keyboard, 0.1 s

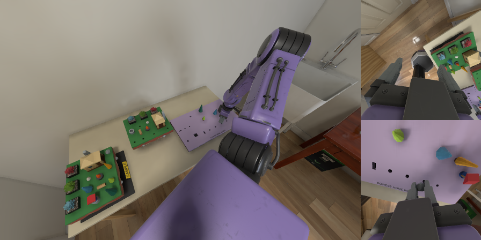R 282 655 495, 0 100 1, 51 0 86, 21. L -523 377 -106, 0 100 0, 26 0 97, 94. Base. Head -45 53. Camera 718, 0 80 60, 100 0 0

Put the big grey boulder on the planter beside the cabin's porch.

R> a20 r11 s5 x21
